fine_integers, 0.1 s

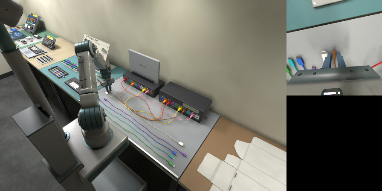R 454 387 16, 0 -1 -100, 99 -12 0, 18. Base. Camera -180 -532 890, 58 49 -66, 64 -77 -1
45371,38748,1557,23491,20814,-102,1784,0,0,0

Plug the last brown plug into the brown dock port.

45342,38822,1112,23487,20820,-72,1784,-5,0,-2
